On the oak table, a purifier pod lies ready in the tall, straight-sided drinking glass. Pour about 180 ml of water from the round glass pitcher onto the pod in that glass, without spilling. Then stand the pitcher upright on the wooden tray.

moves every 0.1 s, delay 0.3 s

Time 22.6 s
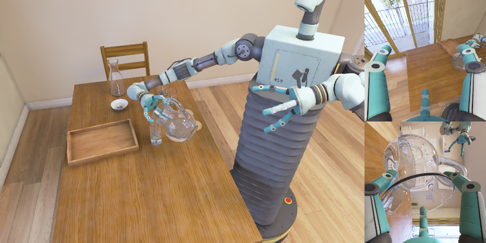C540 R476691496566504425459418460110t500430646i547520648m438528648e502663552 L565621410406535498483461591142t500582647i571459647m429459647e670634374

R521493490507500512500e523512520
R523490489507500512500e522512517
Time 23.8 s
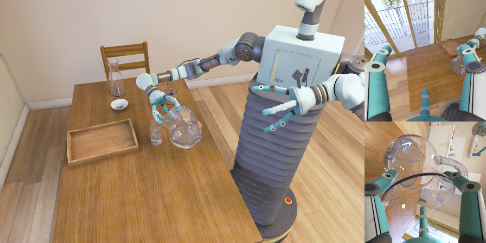C540 R486690490559538429485418444110t500430646i547520648m438528648e515669565 L565621410406535498483461591142t500582647i571459647m429459647e670634374

hold
R497492497499501498500
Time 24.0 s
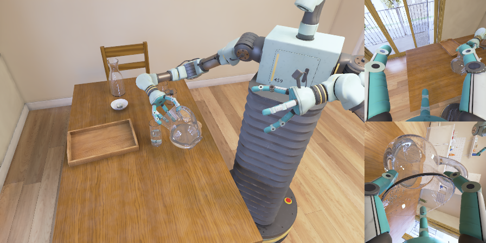C540 R486690490559538429485418444110t500430646i547520648m438528648e515669565 L565621410406535498483461591142t500582647i571459647m429459647e670634374

R491490492500502500500
R481487486503505503500
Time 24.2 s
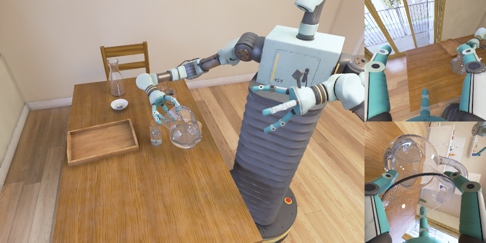C540 R486690490559538429485418444110t500430646i547520648m438528648e515669565 L565621410406535498483461591142t500582647i571459647m429459647e670634374

R474486480505507506500
R467485475507509509500e480491479
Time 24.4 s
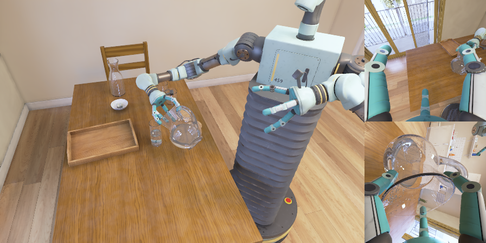C540 R486690490559538429485419444110t500430646i547520648m438528648e514669565 L565621410406535498483461591142t500582647i571459647m429459647e670634374

R463484472509509511500e477488476
R460484472511510512500e477486474
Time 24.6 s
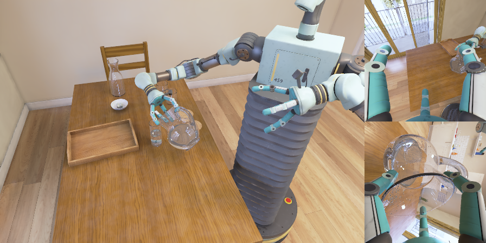C540 R483689487556542429487419442110t500430646i547520648m438528648e512668563 L565621410406535498483462591142t500582647i571459647m429459647e670634374

R460484473512510513500
R462485476512511513500
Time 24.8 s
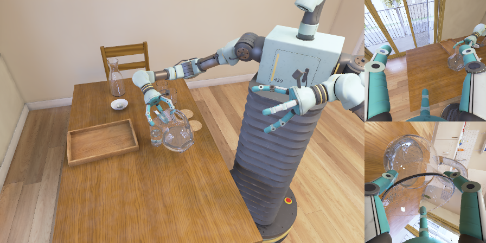C540 R477688483550549429489422439110t500430646i547520648m438528648e509666561 L565621410406535498483461591142t500582647i571459647m429459647e670634374

R463485478512510513500
R464486482512510513500
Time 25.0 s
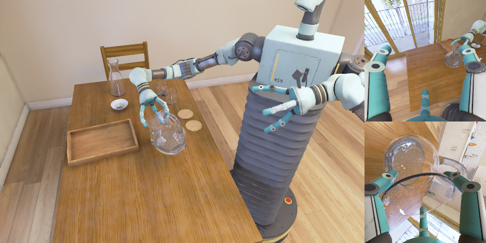C540 R470687478541558430492426434110t500430646i547520648m438528648e505664556 L565621410406535498483461591142t500582647i571459647m429459647e670634374

R465487485513510514500
R466487489513511514500
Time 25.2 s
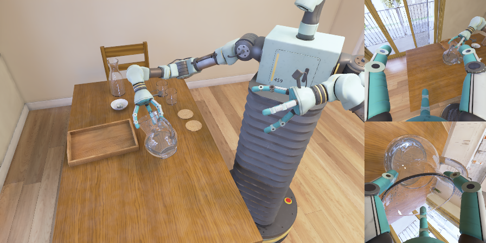C540 R463686473532567433494431428110t500430646i547520648m438528648e501661552 L565621410406535498483461591142t500582647i571459647m429459647e670634374

R466488493514511513500
R466488498514511512500
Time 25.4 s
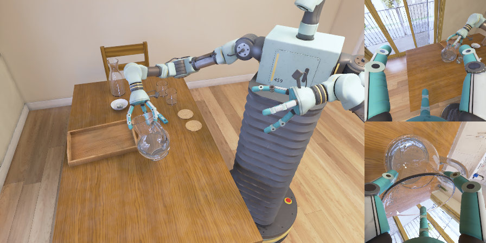C540 R456685470522575438496437423110t500431646i547521648m439529648e498658549 L565621410406535498483461591142t500582647i571459647m429459647e670634374

R464489504515511512500
R461490514515512511500
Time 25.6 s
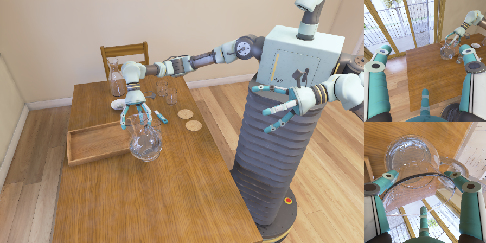C540 R450685467512582444496444417110t500431646i548521648m439529648e495654546 L565621410406535498483461591142t500582647i571459647m429459647e670634374

R457490525514514509500e490478488
R455490537511514507500e492475497
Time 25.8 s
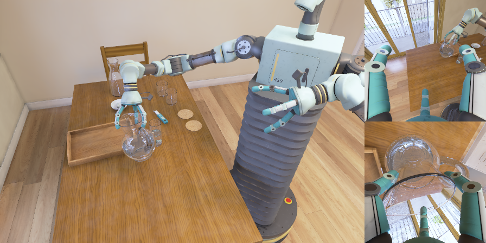C540 R443684466502587451495451413110t500432646i548521648m439530648e492651543 L565621410406535498483461591142t500582647i571459647m429459647e670634374

R457491546509514505500e494477502
R460493554506513503500e497481505
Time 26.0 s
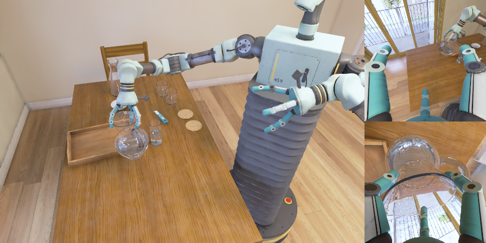C540 R436684468493591460492459409110t500432646i548522648m440531648e490647540 L565621410406535498483461591142t500582647i571459647m429459647e670634374

R463496557504512501500e499487505
R467503557502511500500e501493503
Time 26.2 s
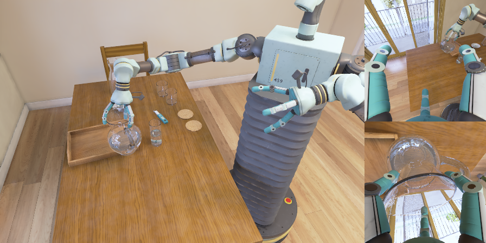C540 R428684473486593467486465407110t500433647i549522648m440531648e489644539 L565621410406535498483461591142t500582647i571459647m429459647e670634374

R470510555501511500500e502498499
R476520547501509500500e503505495
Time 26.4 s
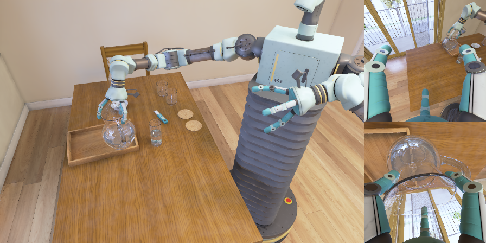C540 R420684482481594473479469407110t500433647i549522648m440532648e488640540 L565621410406535498483461591142t500582647i571459647m429459647e670634374

R482526538501507500500e504508490 Le499499503
R491529524501504500500e504512488
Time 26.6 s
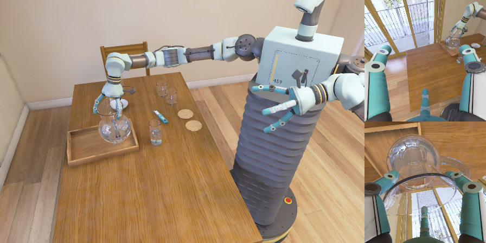C540 R413685492479595475473470408110t500433647i549523648m440532648e487638541 L565621410406535498483462591142t500582647i571459647m429459647e670634374

R498526513e505511488
R502519506e505510489
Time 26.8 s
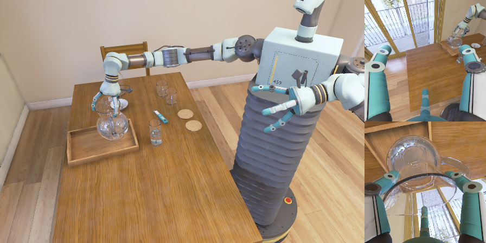C540 R408689500478595476468470410110t500433647i549523648m440532648e487639541 L565621410406535498483462591142t500582647i571459647m429459647e670634374

R504513503e505507490
R504503502e504502493
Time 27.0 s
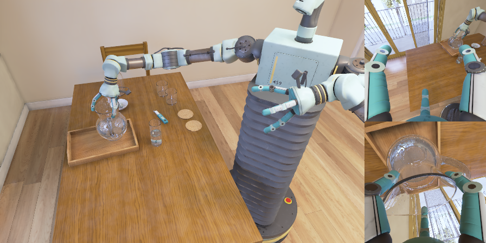C540 R405696505477595478465470411110t500433647i549523648m440532648e487641539 L565621410406535498483461591142t500582647i571459647m429459647e670634374

R504500501e504501494
Re503501496
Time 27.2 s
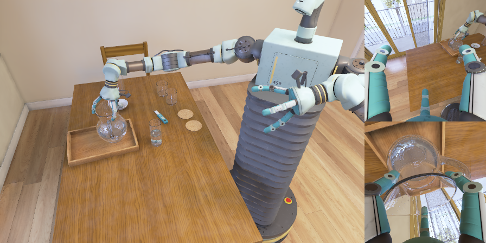C540 R404701507477595478465471411110t500433647i549523648m440532648e487643538 L565621410406535498483461591142t500582647i571459647m429459647e670634374

Re503500496
R503499500e503500497 Le500500502
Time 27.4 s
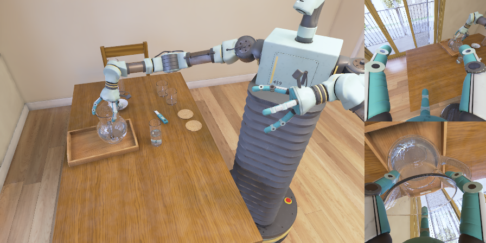C540 R404702507477595477465470411109t500434647i549523648m440532648e487644538 L565621410406535498483461591142t500582647i571459647m429459647e670634374

Re504500497
Rm532483501e504500497
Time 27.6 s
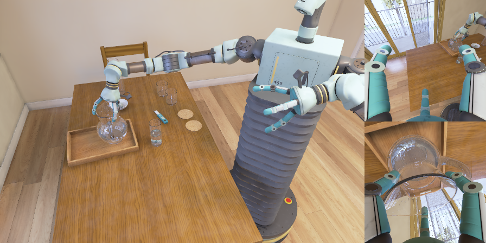C540 R404702507476594477465470411109t500434647i549523648m440532648e487644537 L566621410406535498483461591142t500582647i571459647m429459647e669634374

Re504500496
hold
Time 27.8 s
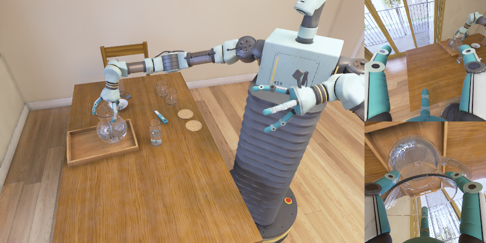C540 R404702507476594477465470411109t500434647i548524647m440533648e487644537 L565621410406535498483461591142t500582647i571459647m429459647e669634374

hold
R503493501497500496500i467484492m533483501
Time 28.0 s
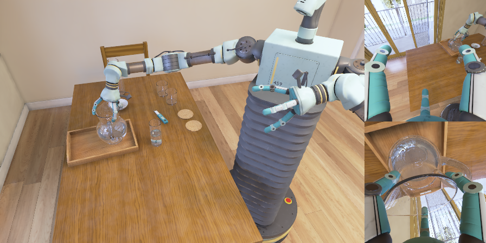C540 R404702507476594477465470411109t500434647i548524647m440533648e487644538 L565621410406535498483462591142t500582647i571459647m429459647e669634374

hold
hold
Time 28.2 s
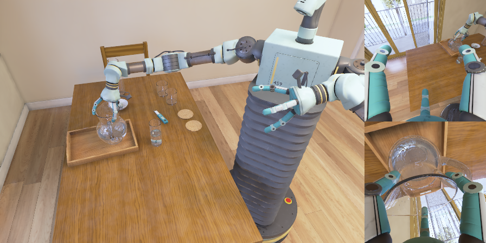C540 R404702507476594477465470411109t500435647i548524647m440533648e487644538 L565621410406535498483461591142t500582647i571459647m429459647e669634374

R505494500500500498500
hold
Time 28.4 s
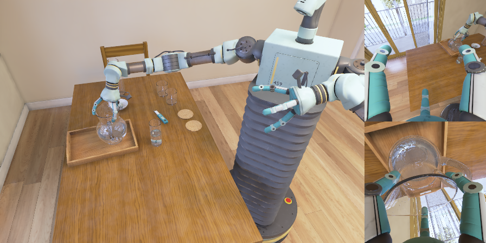C540 R404702507477594476465469412109t500435647i548524648m440533648e487644537 L565621410406535498483461591142t500582647i571459647m429459647e669634374

hold
R505492501497500496500
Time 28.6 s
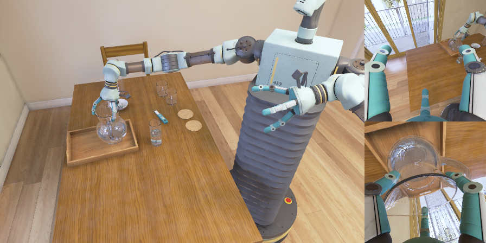C540 R404702507478594475464468412109t500434647i548524648m440533648e487643536 L565621410406535498483461591142t500582647i571459647m429459647e669634374

hold
hold
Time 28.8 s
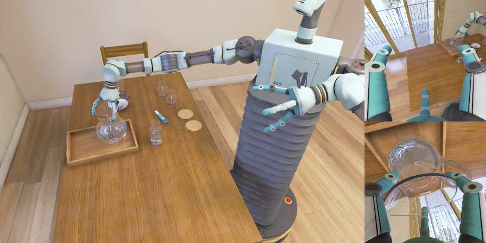C540 R404702507479594475464469412109t500434647i549524648m440533648e486643535 L565621410406535498483461591142t500582647i571459647m429459647e669634374

hold
hold
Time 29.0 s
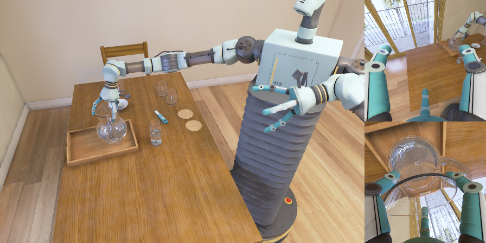C540 R404702507479594475464469412109t500434647i549524648m440533648e486642535 L565621410406535498483461591142t500582647i571459647m429459647e669634374

hold
R505498500502500503500t500513501i483492498m517491503
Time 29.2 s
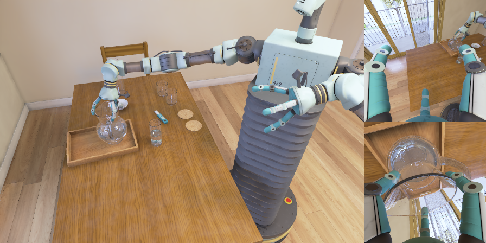C540 R403702507481594473463468413109t500434647i549523648m440533648e486641532 L565621410406535498483461591142t500582647i571459647m429459647e669634374

Rt500500499i499500500m500500501
Rt500499500i501501500m499501500
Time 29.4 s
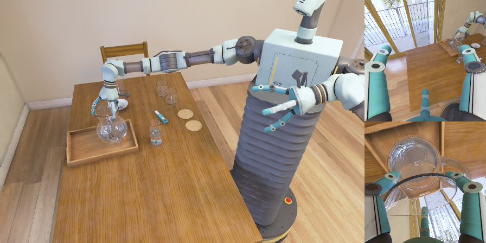C540 R404702507481595473463468413109t500434647i549523648m440533648e486641532 L565621410406535498483461591142t500582647i571459647m429459647e670634374

Rt500498500i501502500m498500500
Rt500497500i501502500m497501500
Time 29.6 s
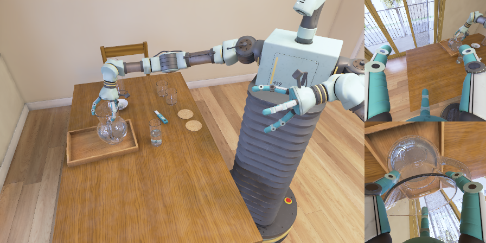C540 R404702507480595474463468413110t500434647i549523647m440533648e486641533 L565621410406535498483461591142t500582647i571459647m429459647e670634374

Rt500493500i507507500m493504500
Rt500484499i519516499m493505499
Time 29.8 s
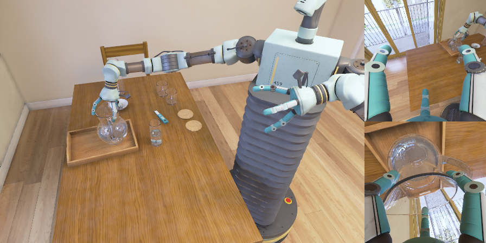C540 R404702506479594475464469412114t500432646i552524647m439534649e486643535 L566621410406535498483461591142t500582647i571459647m429459647e669634374

Rt500489500i518516498m495504499
Rt500495500i512513497m497503499
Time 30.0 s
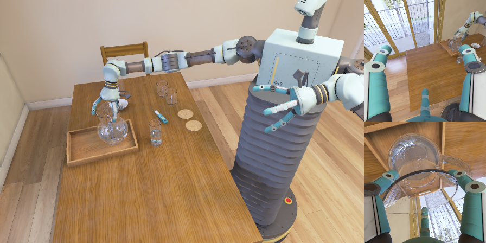C540 R404701506478594475464469412119t500430646i555525647m438534648e486643535 L566621410406535498483461591142t500582647i571459647m429459647e669634374

Ri501502500m498502499
R504499501t500502500i496498501
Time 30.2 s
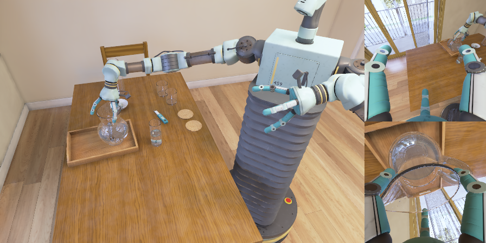C540 R404702506478594475464469412136t500422646i565533647m432538648e486642535 L565621410406535498483461591142t500582647i571459647m429459647e669634374

hold
hold
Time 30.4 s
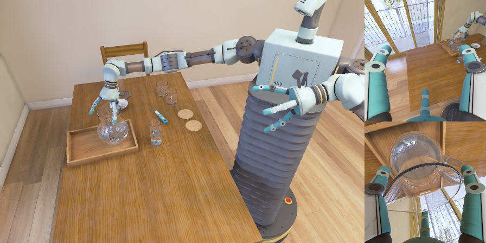C540 R404702507479594475464469412142t500416646i575543645m430540648e486642535 L565621410406535498483461591142t500582647i571459647m429459647e669634374

hold
hold
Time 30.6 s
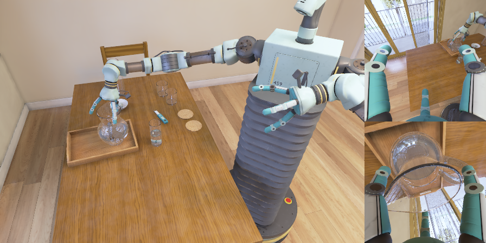C540 R404702507479594475464469412142t500417646i573543646m430540647e486642535 L565621410406535498483462591142t500582647i571459647m429459647e669634374

hold
R504498500
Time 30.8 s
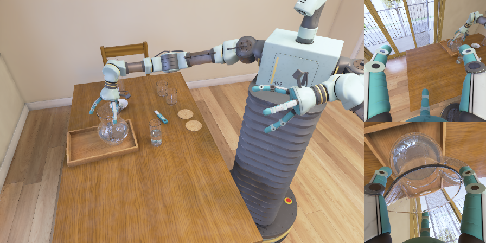C540 R404702507479595475464469412142t500418646i571541646m429541647e486643535 L565621410406535498483461591142t500582647i571459647m429459647e669634374

hold
R505498500
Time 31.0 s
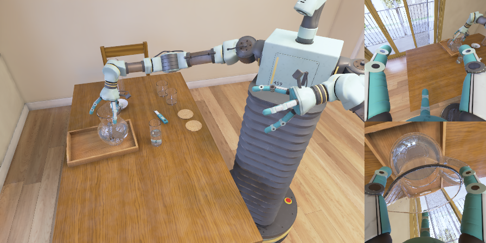C540 R404702507479595475464469412142t500418646i571541646m429541647e486643535 L565621410406535498483461591142t500582647i571459647m429459647e669634374

R504498500
hold
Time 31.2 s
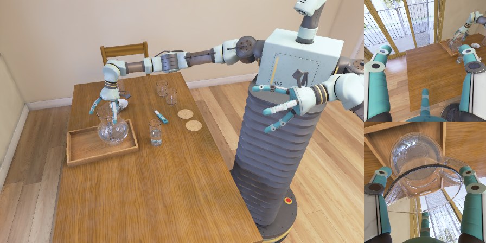C540 R404702507479595475464469412142t500418646i571541646m429541647e486643535 L565621410406535498483461591142t500582647i571459647m429459647e669634374

hold
R505494502e503496502
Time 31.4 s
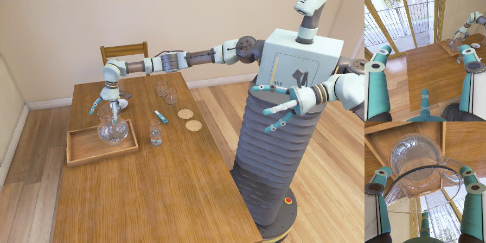C540 R405702507479594475464469412142t500418646i571541646m429541647e487643536 L565621410406535498483461591142t500582647i571459647m429459647e669634374

R509489505e503494512
R512477509e506490524
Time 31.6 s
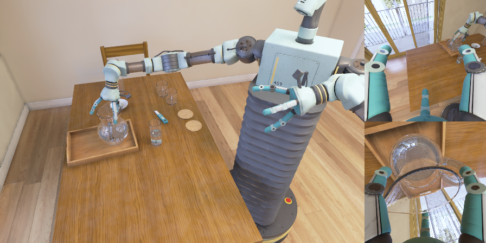C540 R405702507479595475464469412142t500418646i571541646m429541647e487643536 L565621410406535498483461591142t500582647i571459647m429459647e669634374

R516467511
R520459512
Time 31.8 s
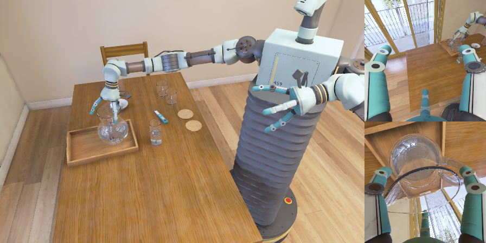C540 R405702507479595475464469412142t500418646i571541646m429541647e487643536 L565621410406535498483461591142t500582647i571459647m429459647e669634374

R523455511
R523461509
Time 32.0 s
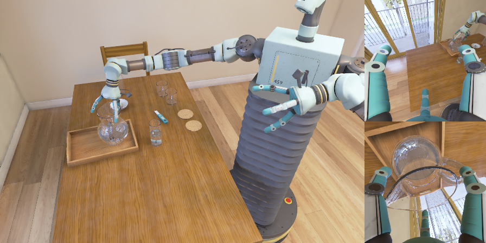C540 R406699508478594475464469412142t500418646i571541646m429541647e488641541 L565621410406535498483461591142t500582647i571459647m429459647e670633374

R523469505
R522476503
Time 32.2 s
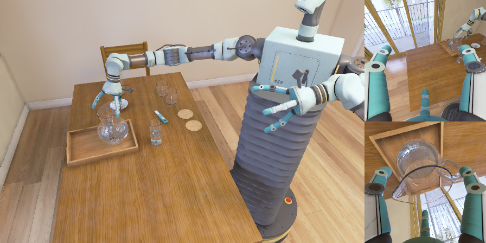C540 R409693510478594475464469412142t500418646i571541646m429541647e489638547 L565621410406535498483461591142t500582647i571459647m429459647e670633374

R521478502
R521479502
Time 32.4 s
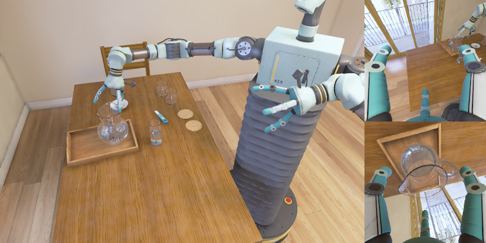C540 R412686511478594475464469412142t500418646i571541646m429541647e490633554 L565621410406535498483461591142t500582647i571459647m429459647e670633374

R520480503
R515484503
